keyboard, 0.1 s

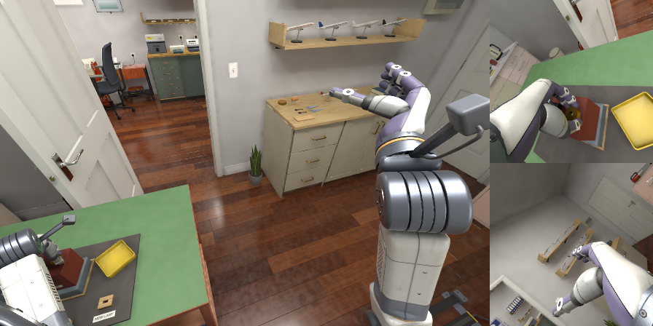R 210 113 363, -42 -17 89, 90 -20 38, 96, tips 15 -12 123, 21 106 124, 4 106 125, -13 107 122, -28 104 102. L -579 619 293, 0 100 1, 83 0 -56, 20, tips 16 -29 124, 24 -62 126, 7 -67 126, -10 -40 61, -21 -39 55. Base. Camera 778, 0 63 77, 100 0 0

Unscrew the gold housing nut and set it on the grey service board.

L> q11 x15 ring 0 0 -2 little 0 0 -2
